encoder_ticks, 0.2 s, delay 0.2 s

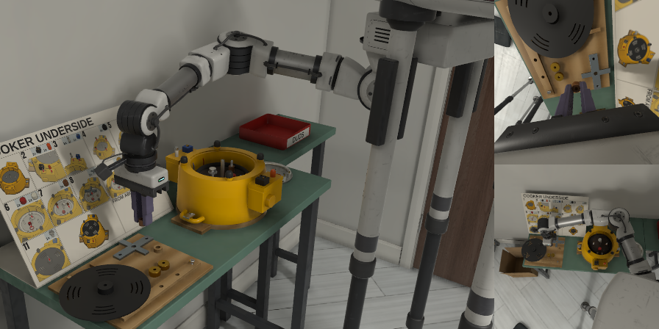R joints -31 99 -103 85 -80 78 8, 417 547 875, 0 -1 -100, 96 27 -1, 15. Torso joints 642. Base. Camera -461 1044 1447, 68 -61 -41, -65 -76 4
1699,3172,873,3019,1143,2934,2143,15,642,0,0,2048

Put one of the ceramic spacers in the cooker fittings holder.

1642,3093,821,2940,1086,2870,2135,0,642,0,0,2048
